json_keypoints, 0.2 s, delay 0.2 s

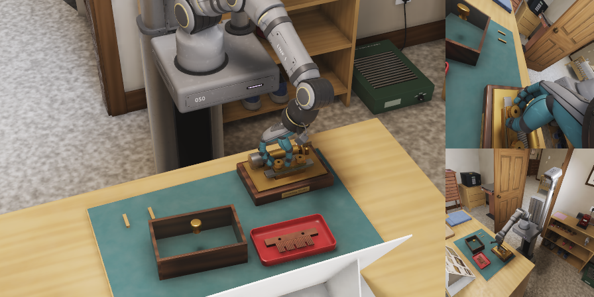R 520 38 97, 11 12 -99, -69 -70 -16, 29, tips 13 18 105, 20 60 105, 5 60 105. Base. Camera 1693 -472 1221, -73 23 -65, 33 94 -3
{"arm": {"points": [506.3, 23.5, 215.2, 536.7, 54.7, 100.7, 502.8, 20.3, 92.8], "thumb": [12.8, 18.4, 104.9], "index": [20.3, 60.1, 105.2], "middle": [5.1, 60.0, 105.0]}, "base": [0.0, 0.0, 0.000]}

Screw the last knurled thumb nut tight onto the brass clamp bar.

{"arm": {"points": [525.6, 20.5, 216.4, 509.9, 60.4, 101.6, 528.3, 15.1, 94.0], "thumb": [12.9, 18.1, 104.9], "index": [20.3, 59.4, 105.2], "middle": [5.1, 60.1, 105.0]}}
